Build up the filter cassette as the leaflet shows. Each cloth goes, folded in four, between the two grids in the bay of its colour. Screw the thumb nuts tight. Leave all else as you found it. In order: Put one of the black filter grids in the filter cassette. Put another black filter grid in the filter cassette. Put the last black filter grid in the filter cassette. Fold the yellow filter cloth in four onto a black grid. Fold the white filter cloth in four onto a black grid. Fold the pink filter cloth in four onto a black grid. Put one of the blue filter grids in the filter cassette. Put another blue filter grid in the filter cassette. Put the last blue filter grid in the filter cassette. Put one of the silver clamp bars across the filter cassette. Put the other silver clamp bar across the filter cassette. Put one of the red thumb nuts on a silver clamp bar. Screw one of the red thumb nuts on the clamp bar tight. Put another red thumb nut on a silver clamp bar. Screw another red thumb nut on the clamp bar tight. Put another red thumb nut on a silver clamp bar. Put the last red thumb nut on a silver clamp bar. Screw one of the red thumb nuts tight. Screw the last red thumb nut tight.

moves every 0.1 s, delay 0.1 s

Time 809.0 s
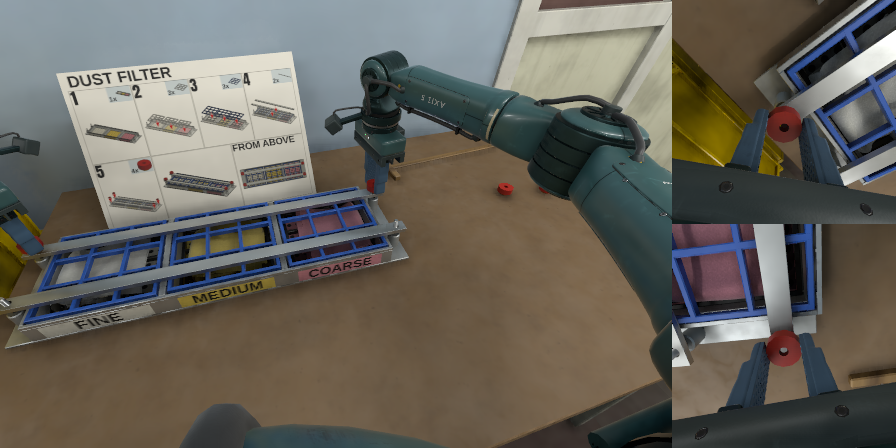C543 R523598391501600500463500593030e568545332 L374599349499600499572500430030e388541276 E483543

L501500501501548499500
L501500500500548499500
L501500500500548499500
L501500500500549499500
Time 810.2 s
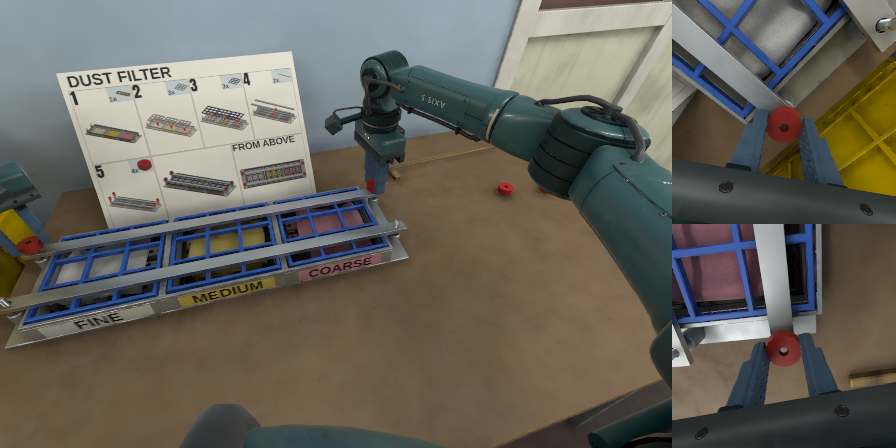C543 R523598391501600500463500593030e569545332 L374599350500600500430500428030e388541276 E483543

L501500500500500500512
hold
hold
hold
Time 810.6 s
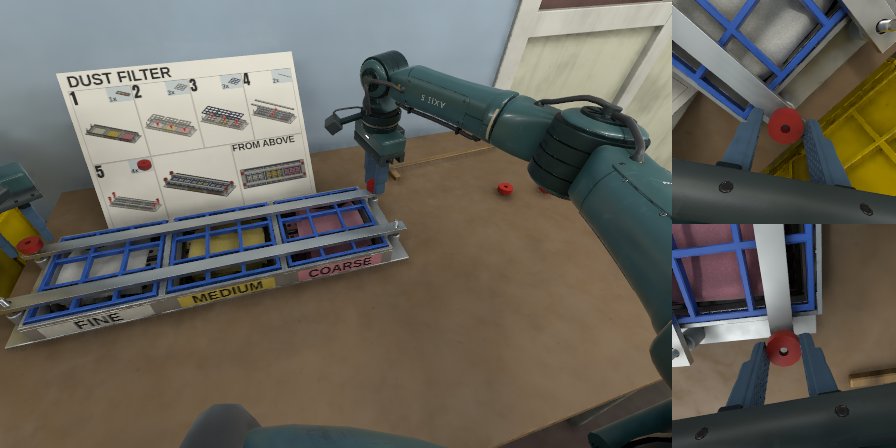C543 R523598391501600500463500593030e568545332 L374599350500600500430500428042e388541276 E483543

hold
hold
hold
L500500500500477500500
L500500500500454500500
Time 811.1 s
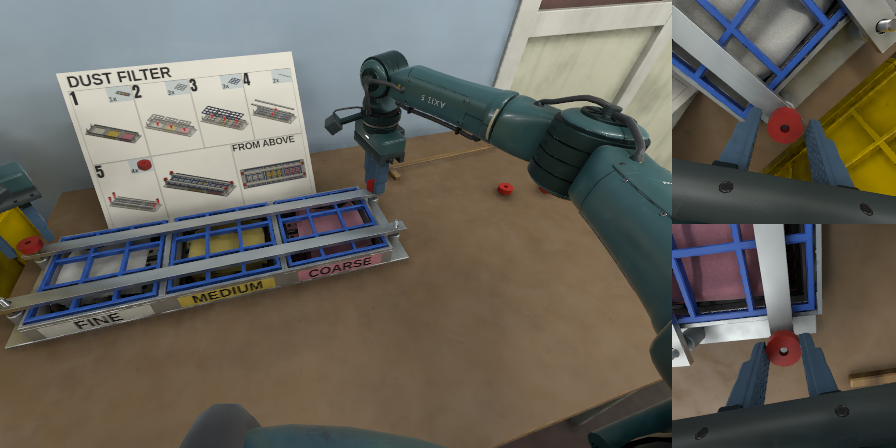C543 R523598391501600500463500593030e568545332 L374599350500600500439500421042e388541276 E483543

L500500500500445500500
L500500500499445500500
L500500500499444500500e501497501
L500500500500444500500
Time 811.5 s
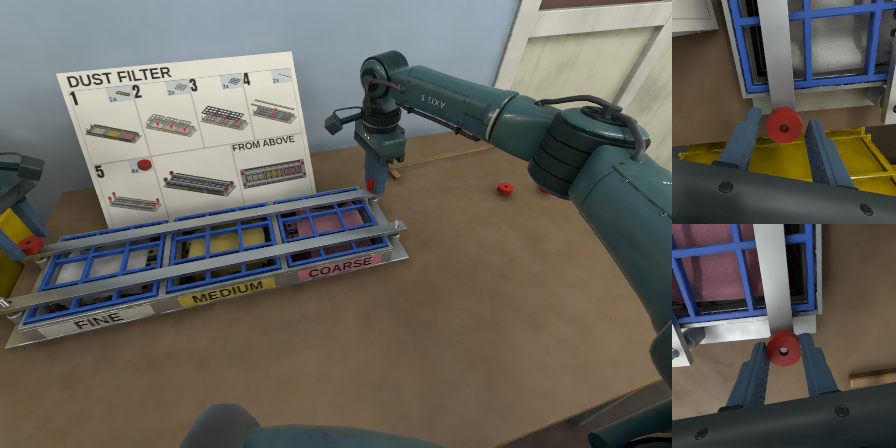C543 R523597391501600500463500593030e568545332 L374599350500600500515500401042e388541276 E483543

L499499500500444500500
L500499500500444500500
L501500500499444500500
L500500500499444500500
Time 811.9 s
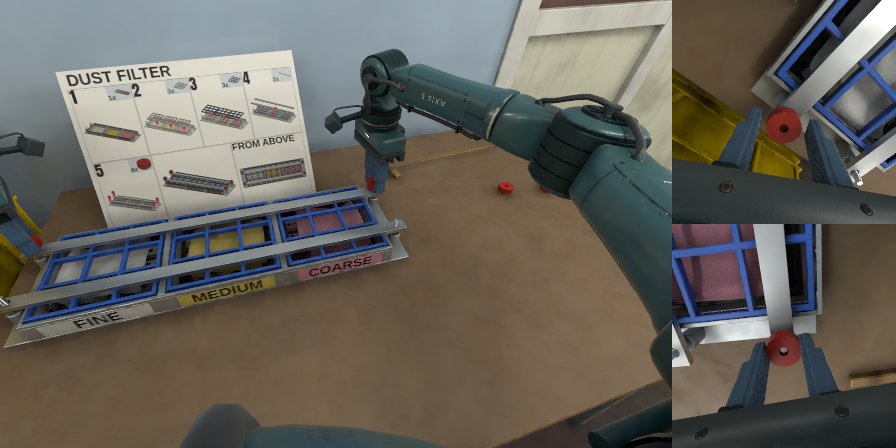C543 R523597391501600500463500593030e568545332 L374598350500600500576500435042e388540276 E483543

L500500500500444500500
L500500500500444500500
L500500500499444500500
L500500500499444500500
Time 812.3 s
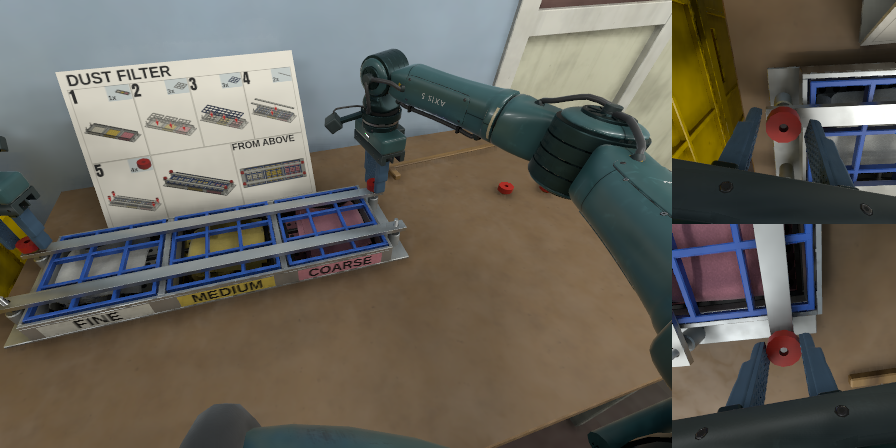C543 R523597391501600500463500593030e569545332 L374598350500600500598500520042e388540276 E483543

L500500500500444500500
L499500499500444500500
L500500500499444500500
L500500500499444500500
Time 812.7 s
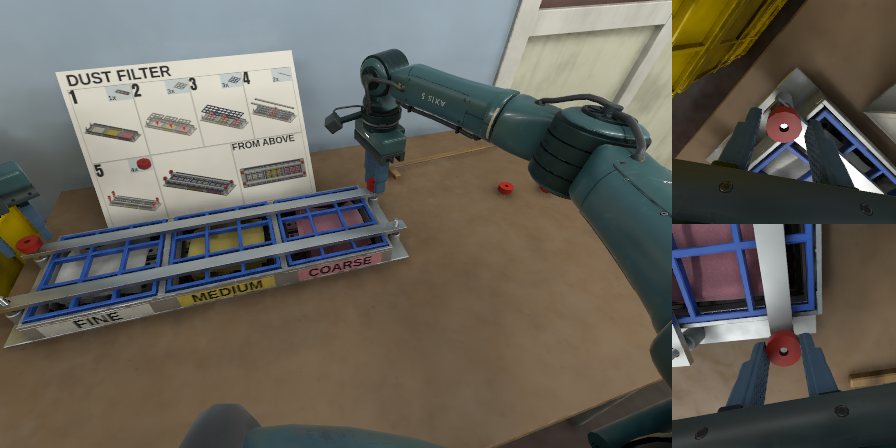C543 R523597391501600500463500593030e569545332 L374598349500600500553500585042e388540276 E483543

L501500500499444500500
L500500500499444500500
L500500500499444500500
L500500500500444500500
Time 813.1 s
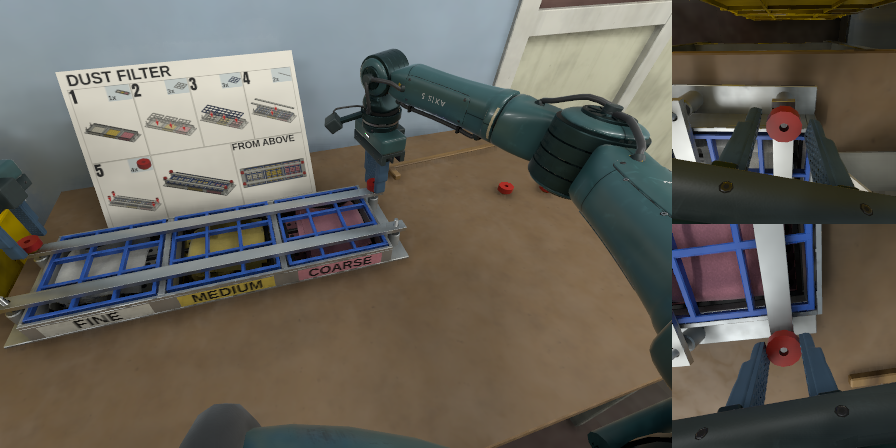C543 R523597391501600500463500593030e568545332 L374598350500600500475500597042e388540276 E483543

L500500500500444500500
L500500500499444500500e500495500
L500500500499444500500
L500499500499448500500
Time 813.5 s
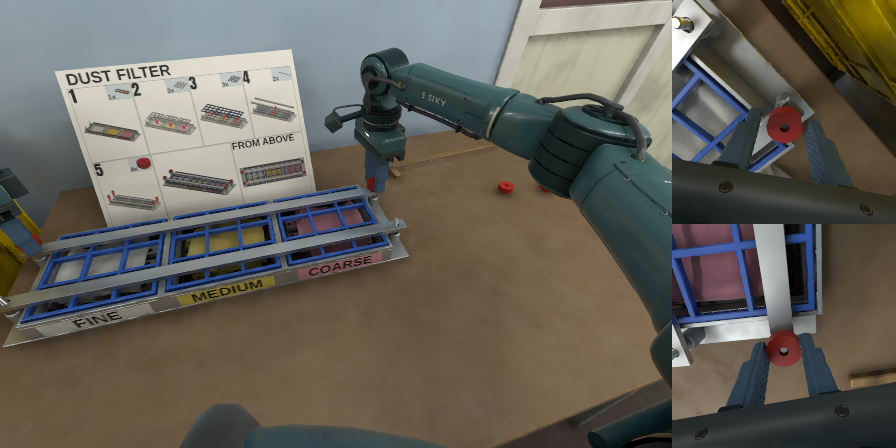C543 R523596391501600500463500593030e568544332 L374597350500600500412500548042e388538276 E483543

L500500500500467500500
L500500500500487500500
hold
hold
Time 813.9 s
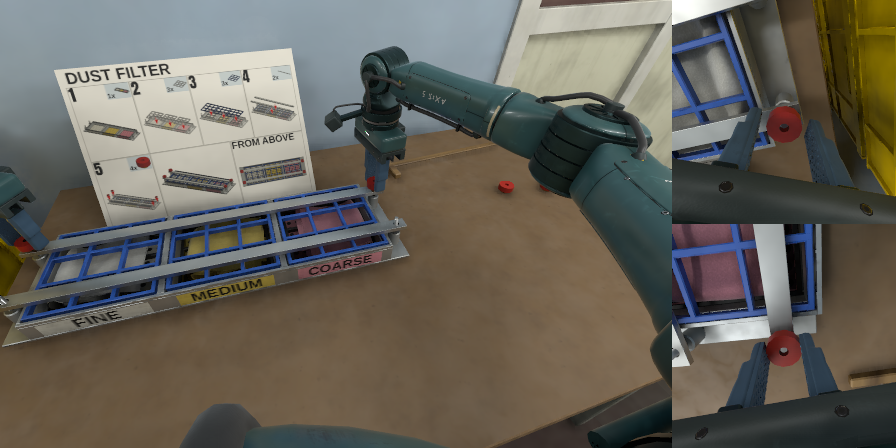C543 R523596391501600500463500593030e569544332 L374597350500600500402500520042e388538276 E483543

L500500500500500500495
hold
L500500500500500500495
L500500500500500500495
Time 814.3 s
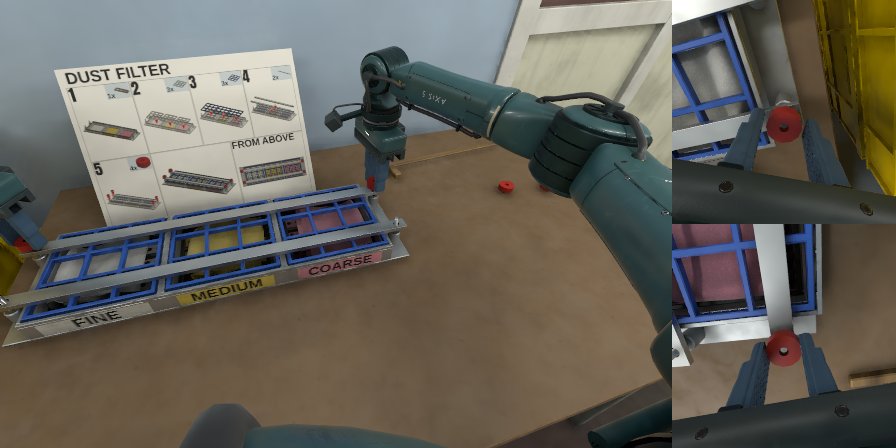C543 R523596391501600500463500593030e569544332 L374597350500600500402500520035e388538276 E483543

L500500500500500500495
L500500500500500500495
L500500500500500500495
hold
L500500500500500500495
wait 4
L500500500500504500500
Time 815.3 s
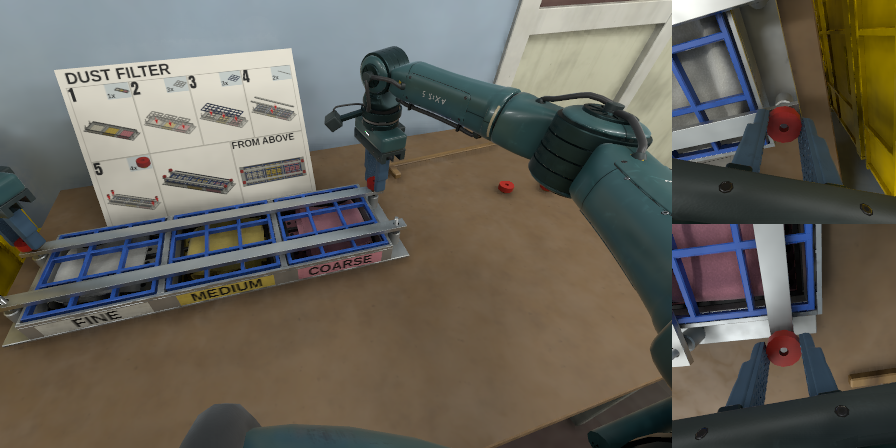C543 R523596391501600500463500593030e569544332 L374597350500600500402500520029e388538276 E483543

L500500500500510500500
L500500500500514500500
L500500500500516500500
L500500500500516500500
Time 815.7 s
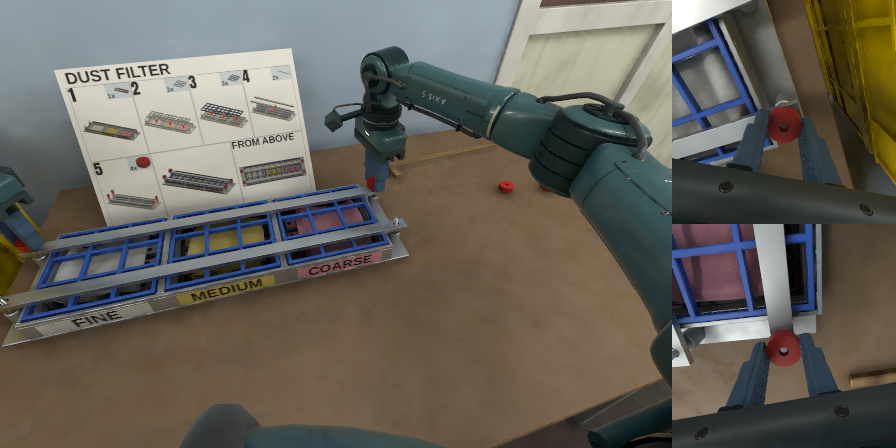C543 R523596391501600500463500593030e568544332 L374597350500600500406500534029e388538276 E483543

L500500500500516500500
L500500500500516500500
L500500500500516500500
L500500500500516500500
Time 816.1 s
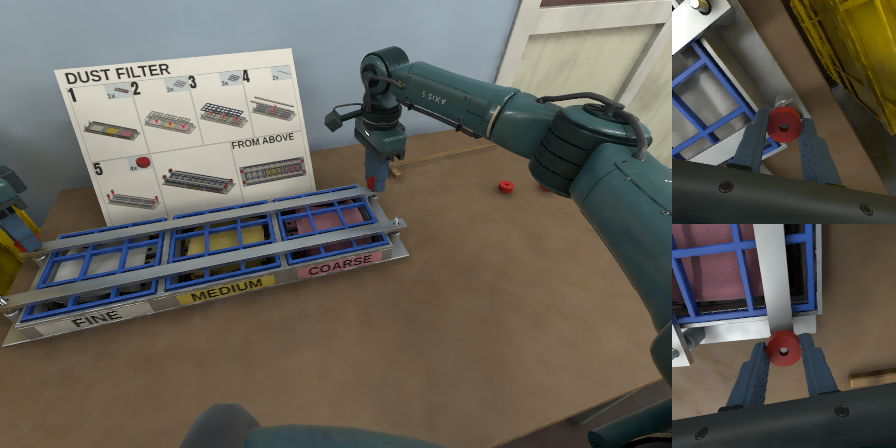C543 R523596391501600500463500593030e569544332 L374597350500600500416500555029e388539276 E483543

L500500500500516500500
L500500500501516500500
L500500500501516500500
L500500500500516500500
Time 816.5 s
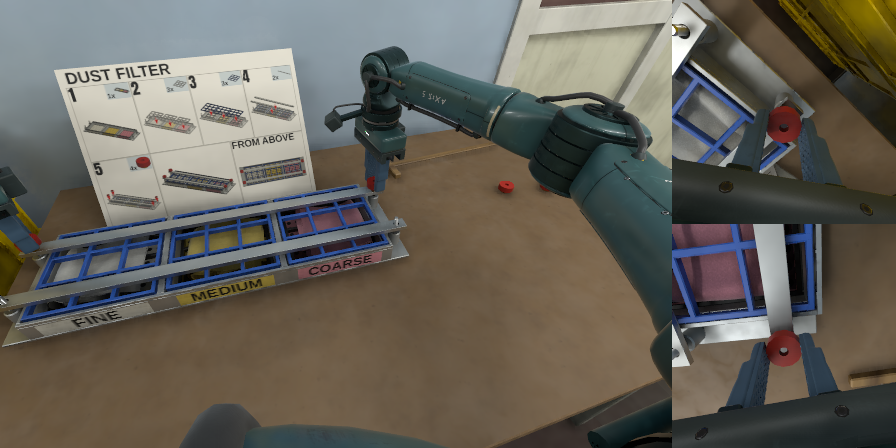C543 R523596391501600500463500593030e569544332 L374597349500600500429500571029e388539276 E483543

L500500500500516500500
L500500500500516500500
L500500500500515500500
L500500500500515500500
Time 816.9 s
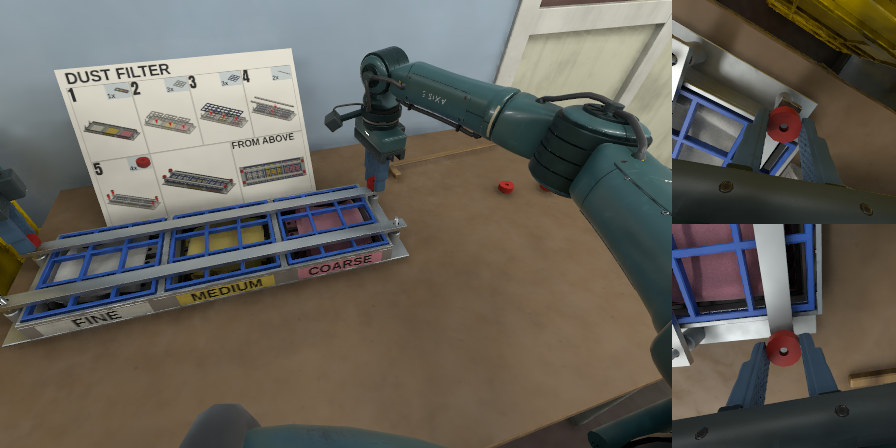C543 R523596391501600500463500593030e568544332 L374597350500600500450500587029e388539276 E483543

L500500500500516500500
L500500500500513500500
hold
hold
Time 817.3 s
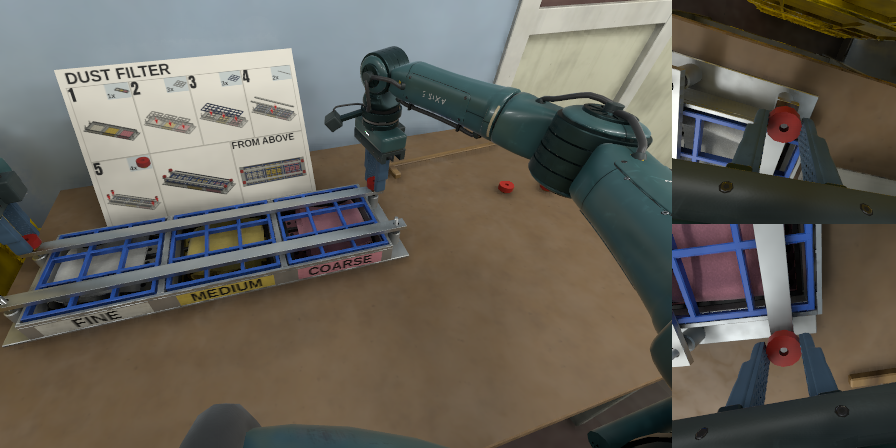C543 R523596391501600500463500593030e568544332 L374597350500600500468500595029e388539276 E483543

hold
L500500500501509500500
L500500500501524500500
L500500500501535500500
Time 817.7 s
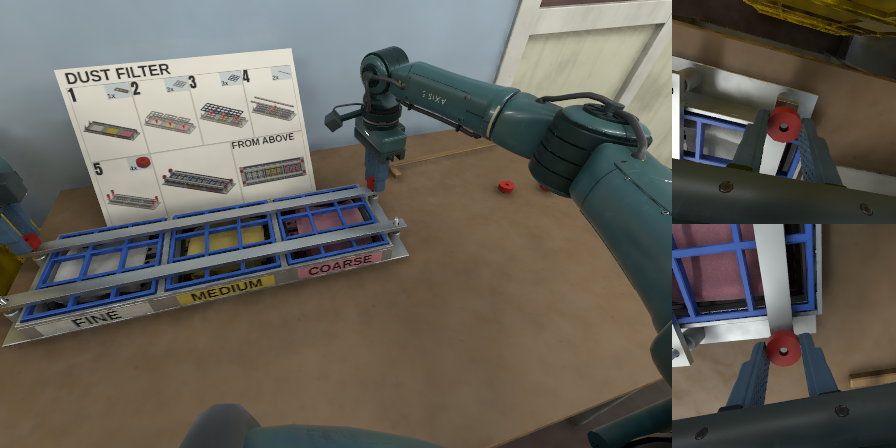C543 R523596391501600500463500593030e569544332 L374597349500600500477500597029e388539276 E483543

L500500500500539500500
L500500500501540500500
L500500500501540500500
L500500500501540500500
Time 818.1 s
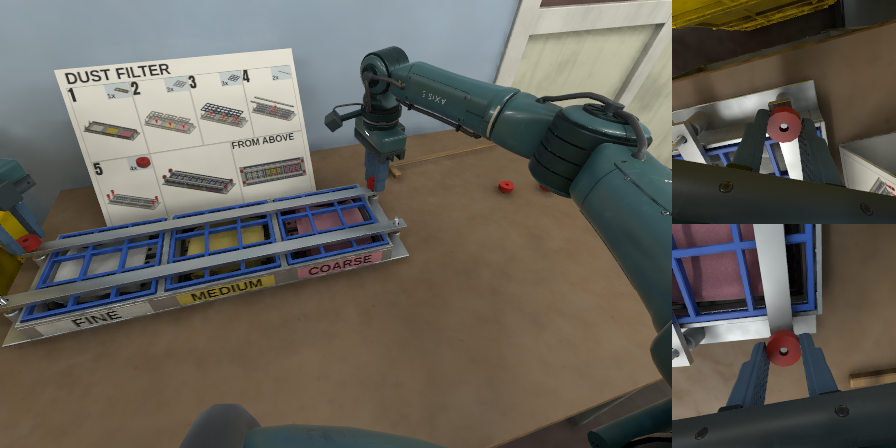C543 R523596391501600500463500593030e569544332 L374597349500600500533500594029e388539276 E483543

L500500500500540500500
L500500500500540500500
L500500500501540500500
L500500500501540500500
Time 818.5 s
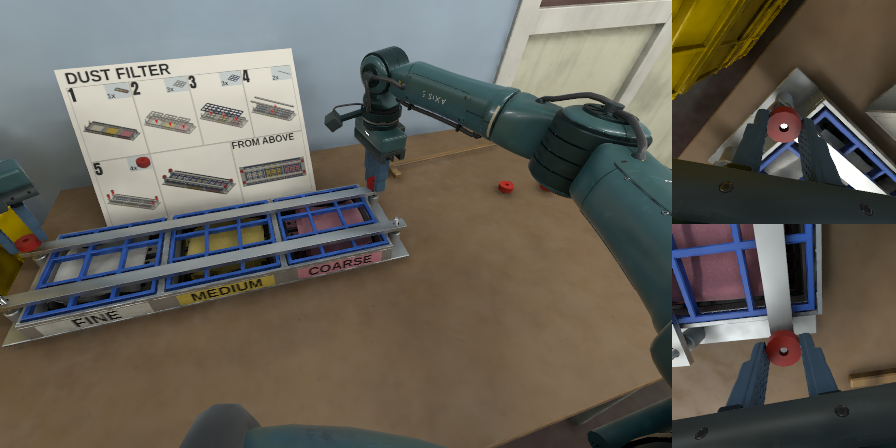C543 R523596391501600500463500593030e569544332 L374597349500600500579500561029e388539276 E483543

L500500500500540499500
L500500500500540499500
L500500500501540500500
L500500500501540500500
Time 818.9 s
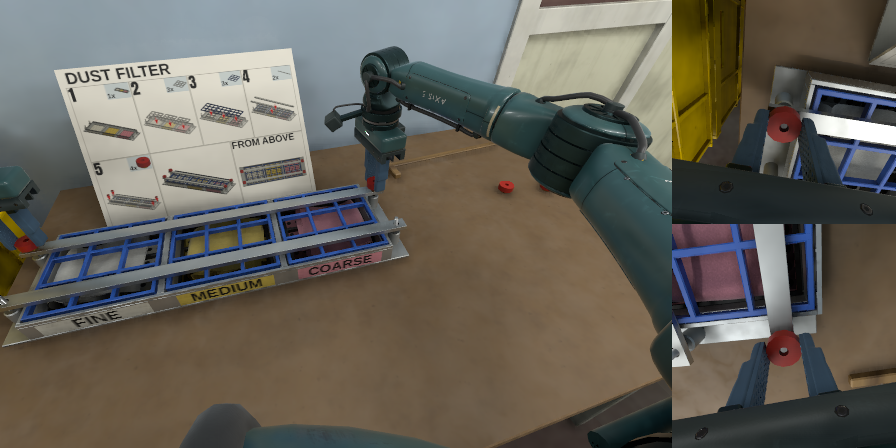C543 R523596391501600500463500593030e569544332 L374597349500600500600500507029e388539276 E483543

L500500500500540500500
L500500500500540500500
L500500500500540500500
L500500500500540500500
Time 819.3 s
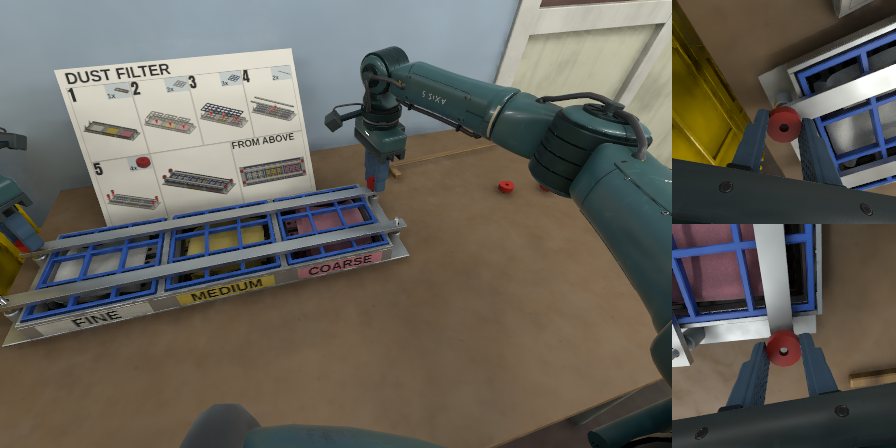C543 R523596391501600500463500593030e569544332 L374597349500600500587500451029e388540276 E483543

L500500500501541499500
L500500500501540499500
L500500500500540500500
L500500500500540500500
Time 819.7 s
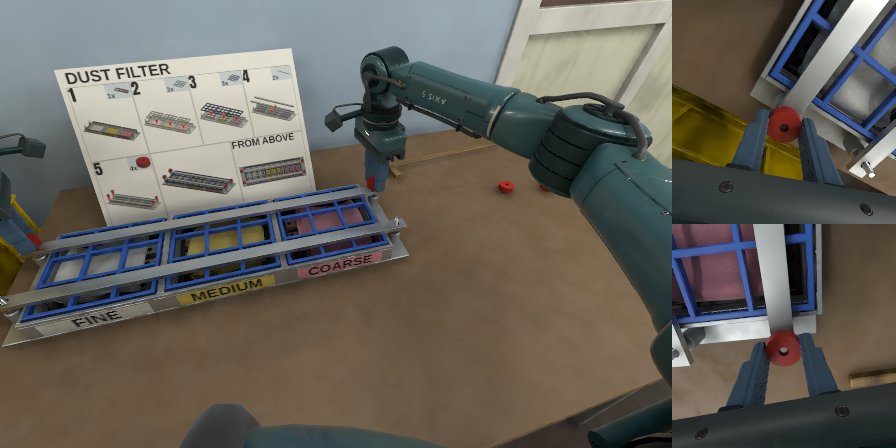C543 R523596391501600500463500593030e569544332 L374597349500600500546500411029e388540276 E483543

L500500500501540500500
L500500500501540500500
L500500500501541500500
L500500500500541500500
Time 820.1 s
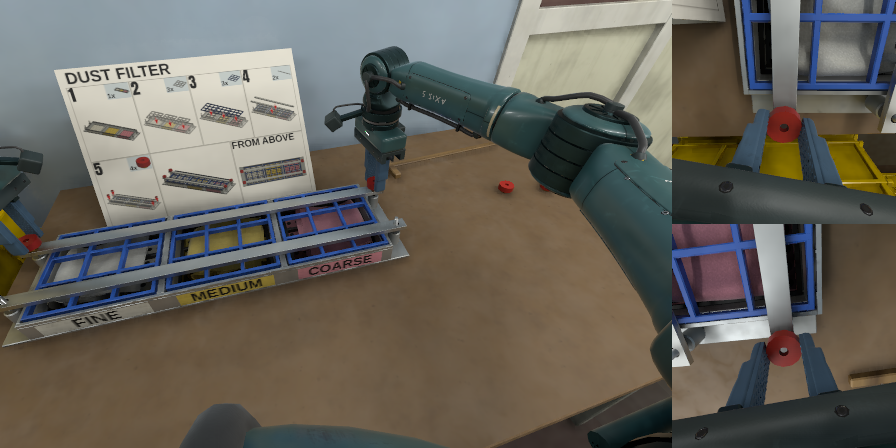C543 R523596391501600500463500593030e569544332 L374597349500600500490500400029e388540276 E483543

L500500500500541500500
L500500500501539500500
L500500500501530500500
L500500500500521500495
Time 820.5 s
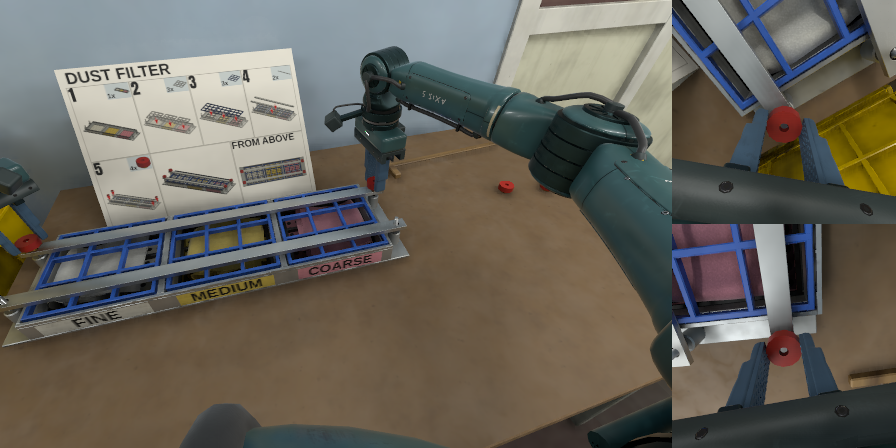C543 R523596391501600500463500593030e569544332 L374597350500600500440500420032e388540276 E483543

L501500500500516500500
L501500500500514500500
L500500500500511500500
hold
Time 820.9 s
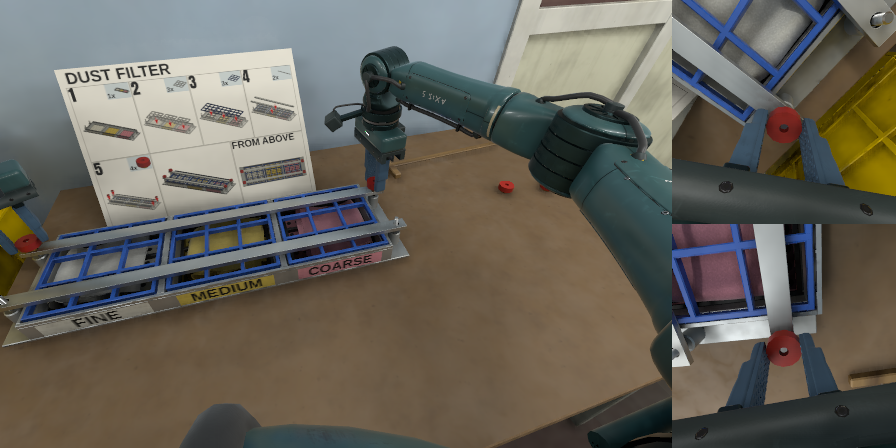C543 R523596391501600500463500593030e569544332 L374597349500600500424500435032e388540276 E483543

hold
hold
L500500500500500500514
hold
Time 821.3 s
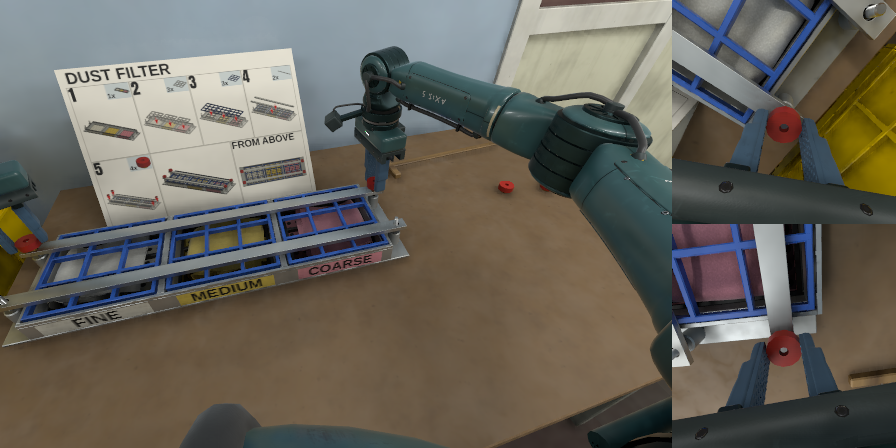C543 R523596391501600500463500593030e569544332 L374597349500600500422500438031e388540276 E483543

hold
hold
hold
hold
L500500500500487500500
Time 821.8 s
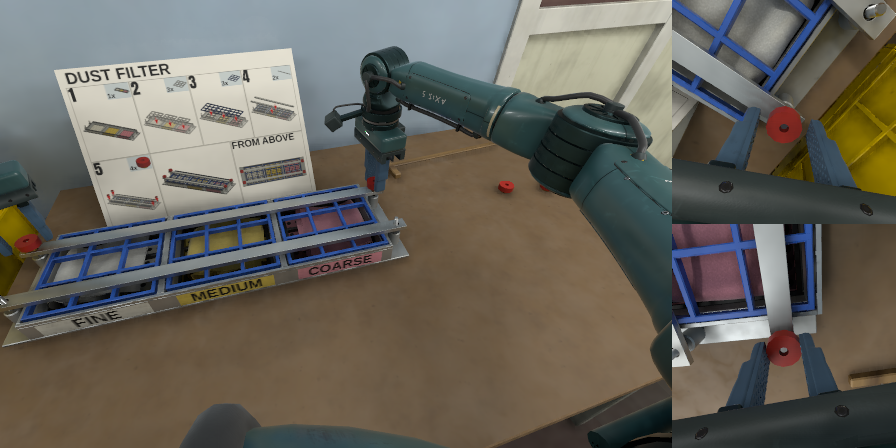C543 R523596391501600500463500593030e569544332 L374597349500600500422500438045e388540276 E483543

L500500500500463500500
L500500500499445500500
L500500500499439500500
L500500500500438500500
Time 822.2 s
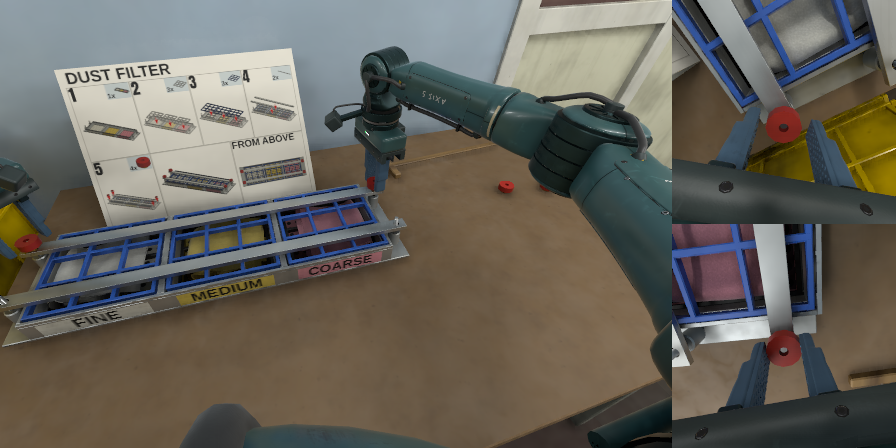C543 R523596391501600500463500593030e569544332 L374597349500600499478499402045e388540276 E483543

L500500500500438500500
L500500500499438500500
L500500500499438500500
L500500500500438500500
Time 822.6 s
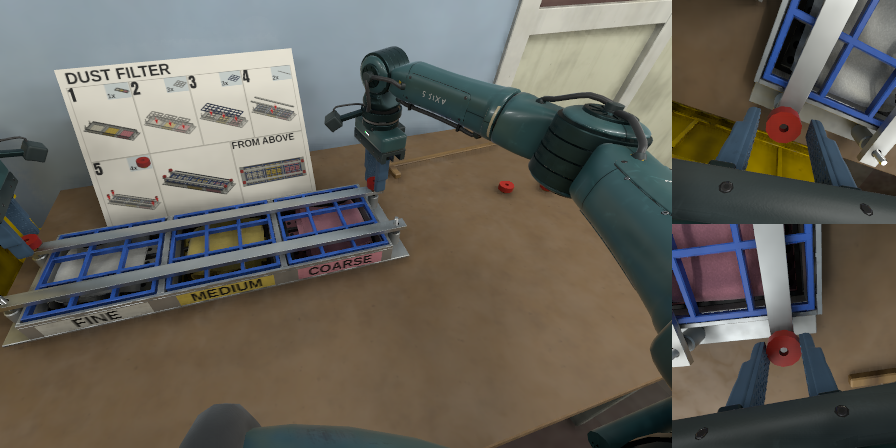C543 R523596391501600500463500593030e569544332 L374597349500600500562499422045e388540276 E483543

L499500500500438500500
L500500501499438500500
L500500501499438500500
L500500500499438500500
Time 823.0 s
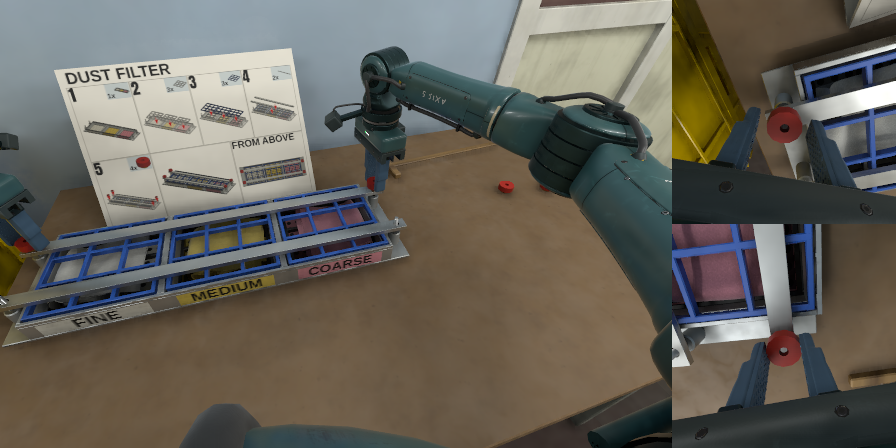C543 R523596391501600500463500593030e569544332 L374597350501600500600499500045e388540276 E483543

L500500499499438500500
L500500500500451501500
L500500500500475501500
hold
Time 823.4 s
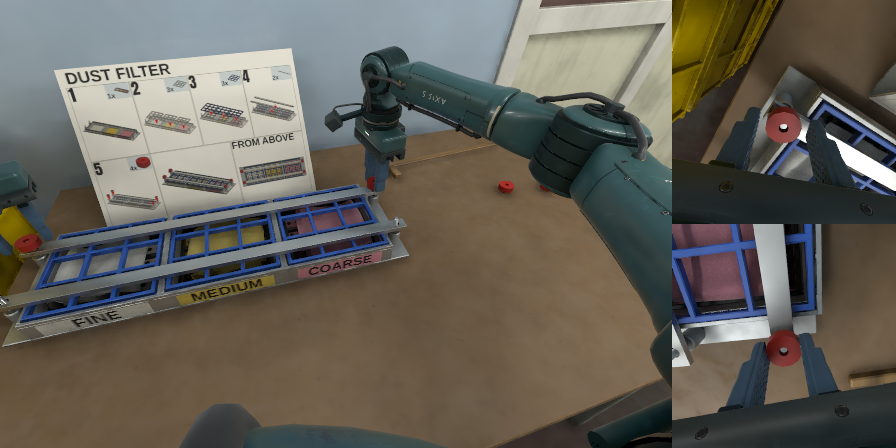C543 R523596391501600500463500593030e569544332 L374598350500600500578500562045e388541276 E483543

hold
hold
hold
L500500500500500500495
hold
